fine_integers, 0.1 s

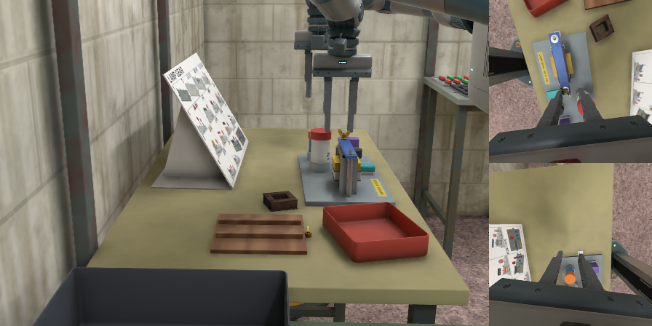R 425 -401 168, 0 0 -100, -97 23 0, 39. L 396 -148 136, 0 0 -100, 100 -4 0, 41. Base. Camera 562 1195 454, 4 -96 -29, -100 -4 0
42487,-40143,16799,19462,-24658,38,3946,39615,-14776,13574,22653,21690,-11,4078,0,0,0

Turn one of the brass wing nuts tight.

42505,-40043,16833,19456,-24657,46,3946,38874,-13468,13494,22380,22032,73,4080,-2,7,0
